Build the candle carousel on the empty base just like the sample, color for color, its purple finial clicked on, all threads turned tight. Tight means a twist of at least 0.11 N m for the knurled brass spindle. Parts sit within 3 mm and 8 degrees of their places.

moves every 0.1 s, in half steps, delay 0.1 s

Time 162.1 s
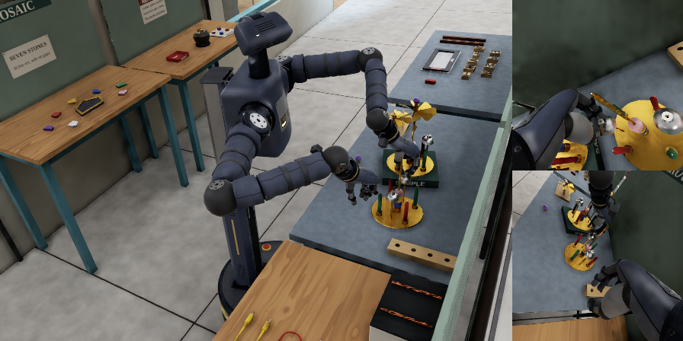C536 R551719512500600499584500555024t515527625i523566626m506565625r490541565l478539559e455681480 L602740566500600500402500522003t514463624i524442625m506448624r490457556l478458551e587672650

hold
Lt501495499i499505499
L499500502500502500500t499500500i500501500
Lt500502500i500499500m500498500
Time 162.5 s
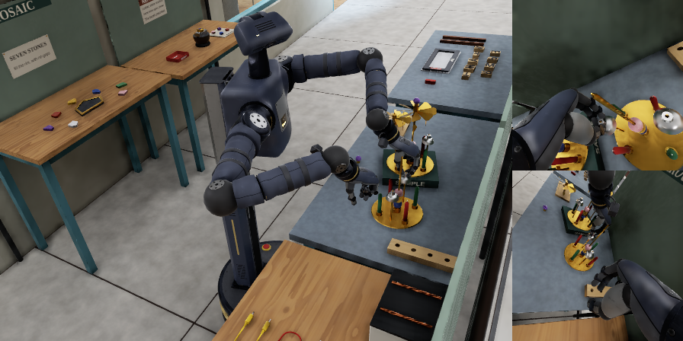C536 R551719512500600499584500555024t515527625i523566626m506565625r490541565l478539559e455681480 L602740566500600500402500522004t515464624i524442626m506448624r490457556l478458551e587672650

L500500500500502500500t500503500i500497500m500497500
Lt500503499i500496499m500495500
L500498500500502500500t500506500i500493500m500488501r500501502l500501501
L500488500i500496500m500488500r500503503l500500503
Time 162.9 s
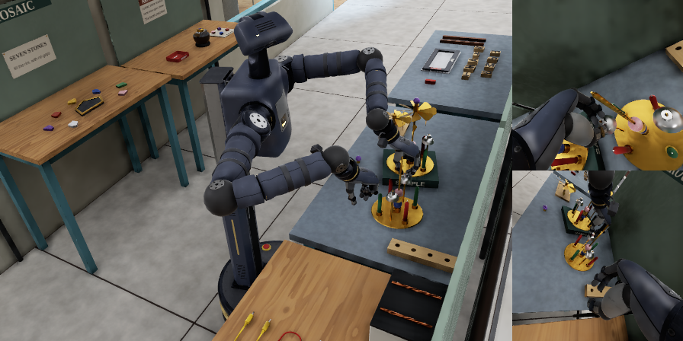C536 R551719512500600499584500555024t515527625i523566626m506565625r490541565l478539559e455681480 L602741566500600500403500523011t514467624i524438625m506444624r490457556l478458551e587672650

L498476504m500492500r500502506l500501503
L491468518501500498500r500501504l501502506
L482468538m500500501r500500503e501470531
L470478568502500496500r500500502l500500503e503470555
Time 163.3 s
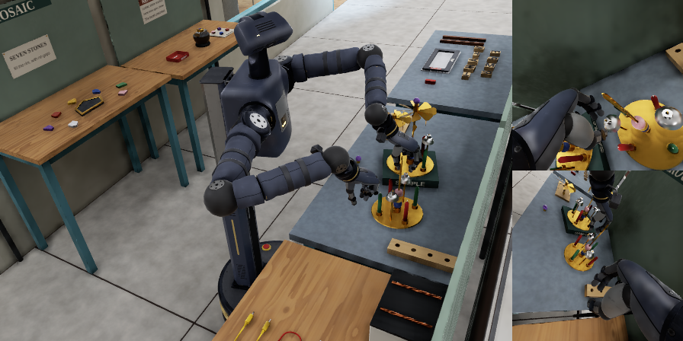C536 R551720512500600500584500555024t515527625i523566626m506565625r490541565l478539559e455681480 L601735568501600500403500524022t514472624i524435625m506434625r490460561l478460556e587670652

L459488596503500495500r500500502l500500502e504476577
L453492610503500495500r500500502e501484587
L455492618503500495500i500499500r500500502e495484595
L464494623r500500502e487484607
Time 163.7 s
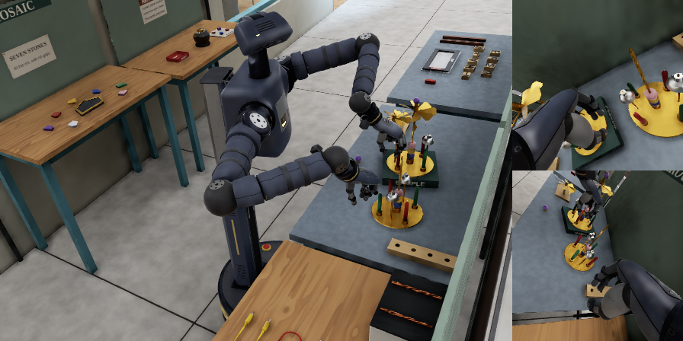C536 R551719512500600500584500555024t515527625i523566626m506565625r490541565l478539559e455681480 L592732589505600501403504524023t514472624i524435625m506434625r490460564l478461559e587665667

L475494623e479490620
L494496625504502502500r500500501e466500632
L512500625e452508643
L531502623503502504500e435518646
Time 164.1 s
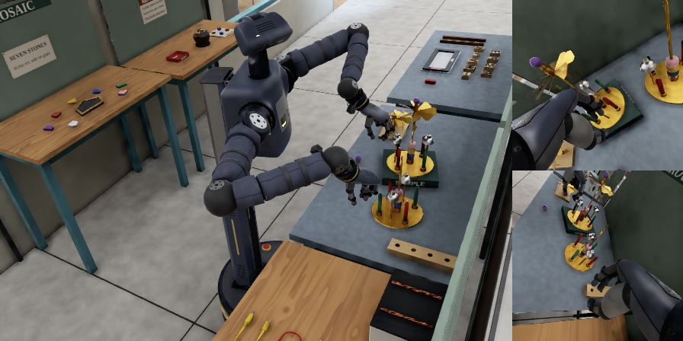C536 R551719512500600500584500555024t515527625i523566626m506565625r490541565l478539559e455682480 L589731615506600503403505525023t514472624i524434625m506434625r490460566l478461559e583663693

L543502620500502504500e418526641
L553504613500502504500e411532628
R500500500 L558506611500502504500e408536607
L563506611499502502500e408538587
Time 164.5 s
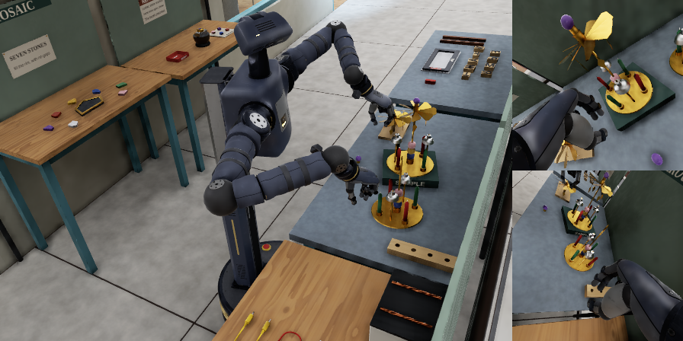C536 R551719512500600500584500555024t515527625i523566626m506565625r490541565l478539559e455681480 L598732641502600502404502527023t514472624i524434625m506434625r490460566l478461559e567668723

L565508610499502502500e417538569
L563510609499504502500e423534555
L562510609
L559508605498502499500
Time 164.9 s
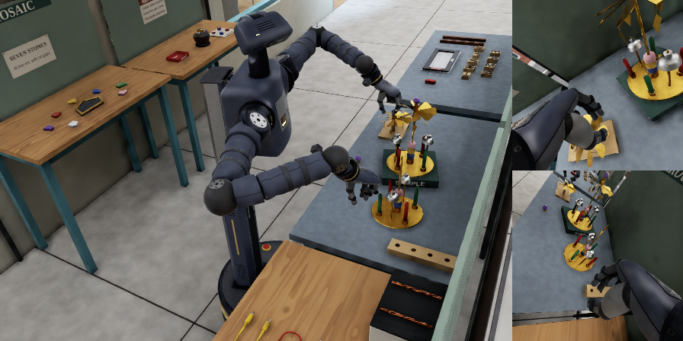C536 R551719512500600500584500555024t515527625i523566626m506565625r490541565l478539559e456681480 L611734661501600501404500528023t514472624i524434625m506434625r490460566l478461559e548676739

L554510596498502499500
L539522567500502500500
L524528538
L511520514
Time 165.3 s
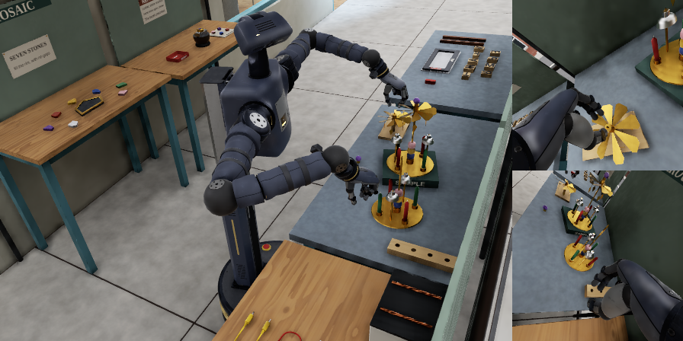C536 R551719512500600499584500555024t515527625i523566626m506565625r490541565l478539559e456681480 L622738682500600500405500530023t514472624i524434625m506434625r490460566l478461559e540680743

hold
L498500499
hold
hold
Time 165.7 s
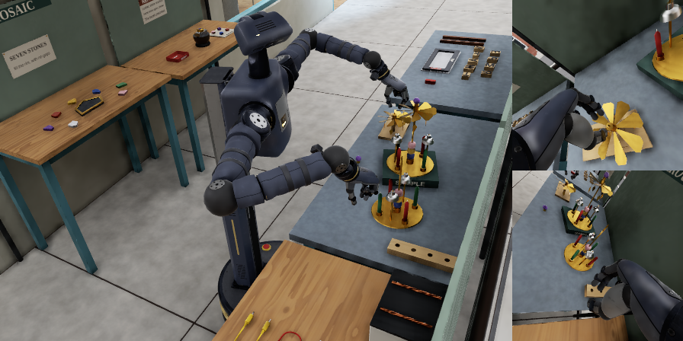C536 R551719512500600499584500555024t515527625i523566626m506565625r490541565l478539559e456681480 L623740683500600500405500530023t514472624i524434625m506434625r490460566l478461559e540680743

hold
hold
L499500497
hold
hold
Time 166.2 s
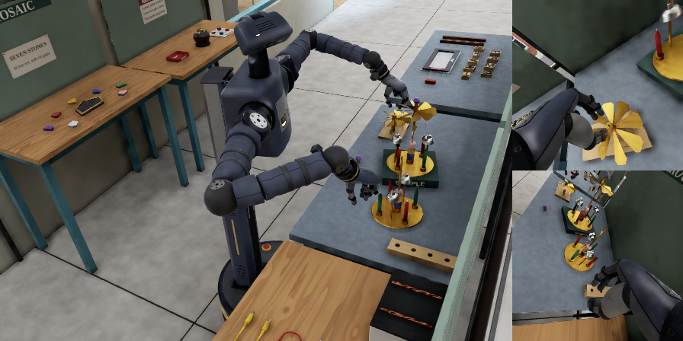C536 R551719512500600499584500555024t515527625i523566626m506565625r490541565l478539559e456681480 L623740683501600501405500530023t514472624i524434625m506434625r490460566l478461559e540680743

hold
L499518502499502502500t501504500i500497500m500496500
L499536502
L499544502
L500542500
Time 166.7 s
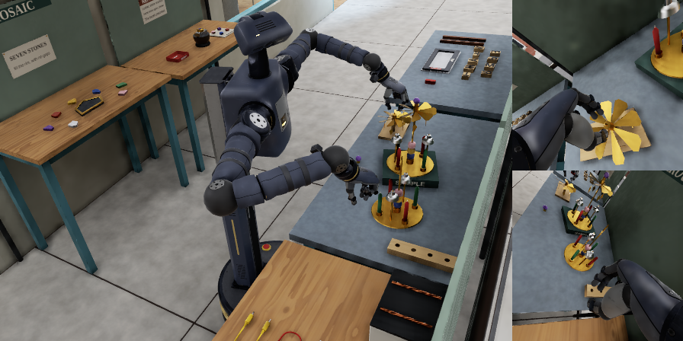C536 R551719512500600499584500555024t515527625i523566626m506565625r490541565l478539559e456681480 L623742683500600500405500531027t515474624i524432625m506432625r490460566l478461559e540681743

L500532500
L500520500498500499500
L500510500
hold
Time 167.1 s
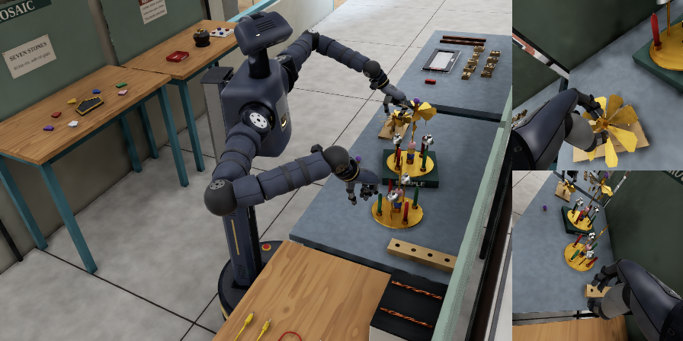C536 R551719512500600499584500555024t515527625i523566626m506565625r490541565l478539559e456681480 L623750683500600500405500531030t515476624i524431625m506430626r490460566l478461559e542681743

hold
hold
Lt500495500i500505500m500505500
hold
Li500505500m500506500
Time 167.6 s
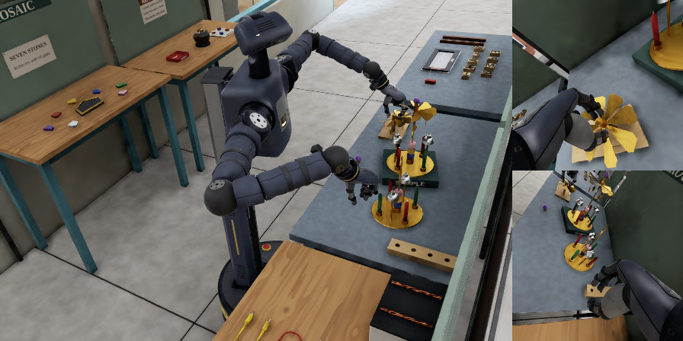C536 R551719512500600499584500555024t515527625i523566626m506565625r490541565l478539559e456681480 L623751683500600499405500531025t515474624i524433625m506433626r490460566l478461559e542681743

Lt500496500i500505500m500506500
Li500505500m500506500
Lt500497500i500505500m500506500
Lt500497500i500505500m500506499
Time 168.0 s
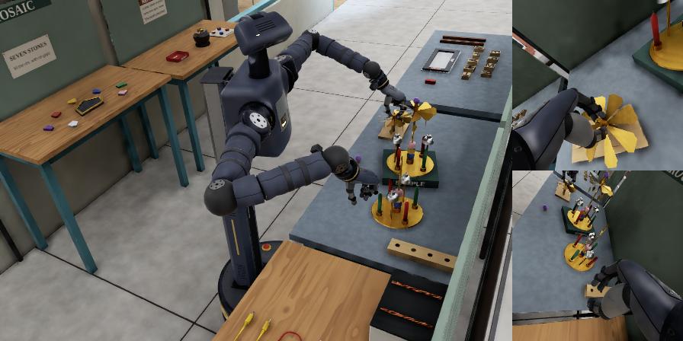C536 R551719512500600499584500555024t515527625i523566626m506565625r490541565l478539559e456681480 L623751683500600499405500531014t515469624i524440625m506440626r490460566l478461559e542681743

Lt500501500i500505500m500501499
Lt500498500i499502500m500502499
Lt500492498i499503499m500504498r500500499l501500499
Lt501488497i499503498m500506498r500500497l501500497
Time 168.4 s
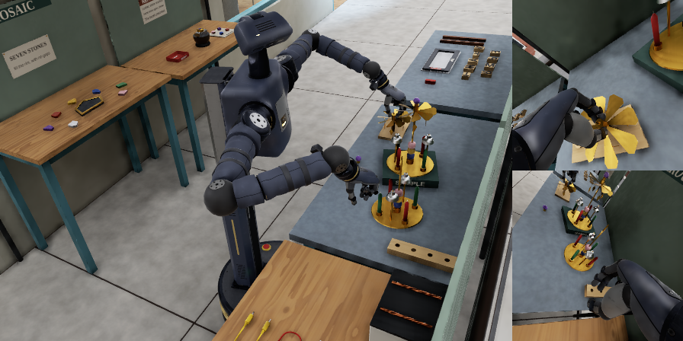C536 R551719512500600499584500555024t515527625i523566626m506565625r490541565l478539559e456681480 L623751683500600499405500531012t515470625i524443626m506442625r490460566l478461559e542681743

hold
L500494500t501489497i499505498m499506498r500500497
L498482499r500500497l500500498
L498470499l500500498
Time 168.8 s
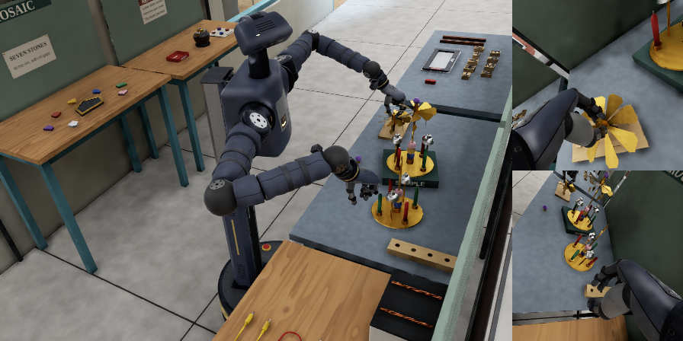C536 R551719512500600499584500555024t515527625i523566626m506565625r490541565l478539559e456681480 L623750683500600500405500531010t516468624i524443625m506442626r490460562l479460556e542681743

L500462500r500500497l500499498
L500448500
L501434498t500488496i499506498m500507497r500499497l500499498
L498424495t500486496m500508497l500499498
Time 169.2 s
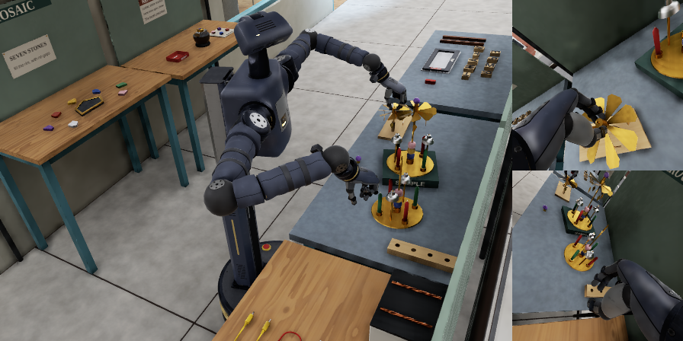C536 R551719512500600499584500555024t515527625i523566626m506565625r490541565l478539559e456681480 L623741683500600499405500531010t516467624i524443625m506442626r490460559l479459554e540681743

L492424489i498507498l500499498
L477428469m500509496r500499499
L458432443
L445436425500502500500r499499499l500500499
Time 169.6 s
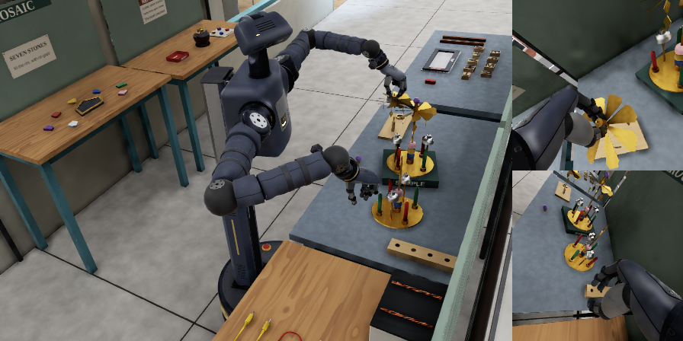C536 R551719512500600499584500555024t515527625i523566626m506565625r490541565l478539559e456681480 L619725678500600499405500531009t515467624i524443625m506443626r490459557l478458552e539680744

L439438418e521474488
L438440416497502501500e530466483
L440438416i499506498r500498499e538458476
L441444415499502502500e546450468
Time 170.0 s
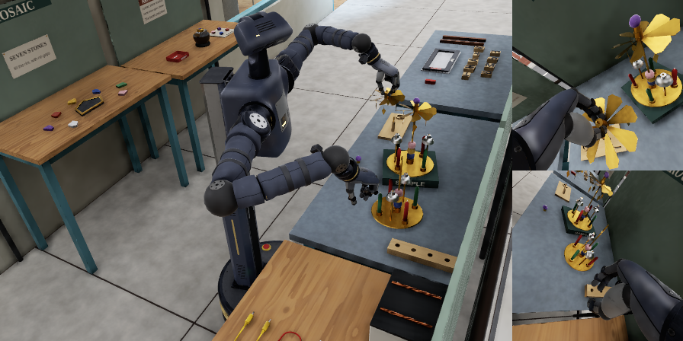C536 R551719512500600499584500555024t515527625i523566626m506565625r490541565l478539559e456682480 L606711661501600498405501532009t515467624i523444625m506443626r490458556l478458551e544675741

L442444411e551436458
L446448408499504502500
L451452406
L457460403
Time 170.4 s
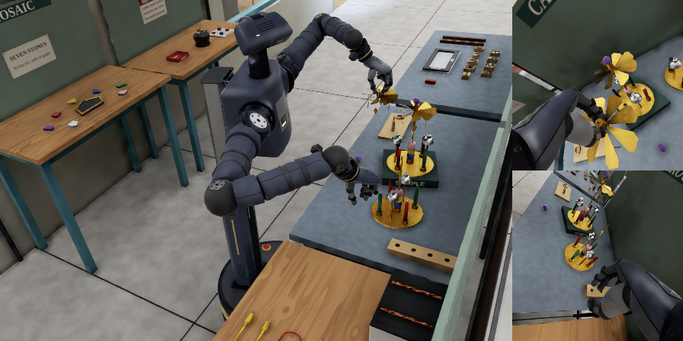C536 R551719512500600499584500555024t515527625i523566626m506565625r490541565l478539559e456682479 L594700641500600498406501534009t515467624i524444625m506443626r490457556l478458551e554662732

L466466398499502502500e552426412
L476472391e549428401
L486476385500502500500e546436389
L494482382500502500500e542450383
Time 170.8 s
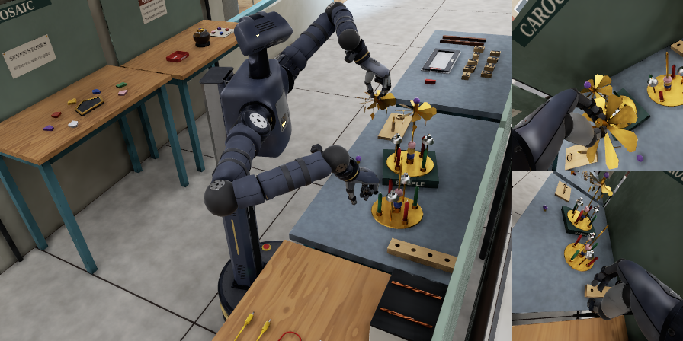C536 R551719512500600499584500555024t515527625i523566626m506565625r490541565l478539559e456682480 L587693619499600498406500534009t515467624i524444625m506443626r490457556l478458551e566646713

L501488381499502502500e534462381
L507492382499502502500e528472380
L512494382500504500500e521480380
L514494381501504498500e514488381
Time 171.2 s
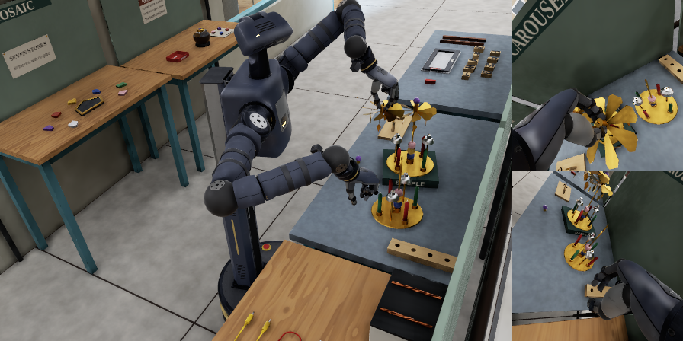C536 R551719512500600499584500555024t515527625i523566626m506565625r490541565l478539559e456682479 L588691593498600499407499536009t515467624i524444625m506443626r490457556l478458551e573637687

L518494382e506496384
L520494383501502498500e500504387
L521492386e495508389
L517500404e491512405
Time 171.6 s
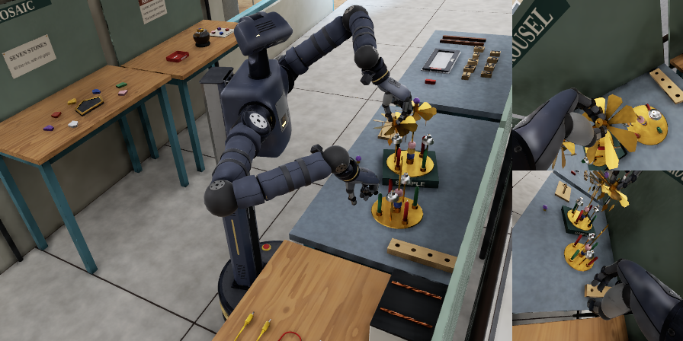C536 R551719512500600499584500555024t515527625i523566626m506565625r490541565l478539559e456682480 L591689568499600501407499538009t515467624i524444625m506443626r490457556l478458551e575636661

L514516429499502497500
L510538460
L506558487
L502564501
